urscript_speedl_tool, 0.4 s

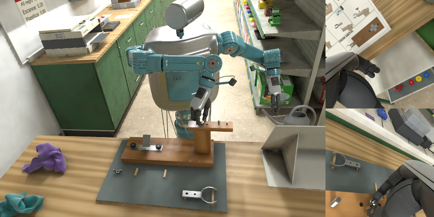R 75 608 742, 2 100 0, -71 1 -70, 7, tips 14 30 124, 16 59 126, 6 44 72. L 433 730 978, -1 99 13, -5 -13 99, 96, tips 15 12 123, 21 -106 124, 4 -106 125. Base. Camera 812, -8 58 81, 99 13 0

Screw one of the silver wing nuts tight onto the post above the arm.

speedl(in_tool([-0.001, -0.002, -0.002, -0.01, 0.01, 0.92]), a=5) # right
rq_move(216) # right
set_thumb([0.001, -0.020, 0.001]) # right
set_index([0.000, 0.029, 0.002]) # right
set_middle([-0.001, 0.000, 0.004]) # right
speedl(in_tool([0.000, 0.000, 0.000, 0.00, 0.00, 0.00]), a=5) # left
rq_move(0) # left
set_thumb([0.000, 0.000, 0.000]) # left
set_index([0.000, 0.000, 0.000]) # left
set_middle([0.000, 0.000, 0.000]) # left
set_base([0.000, 0.000, 0.000])
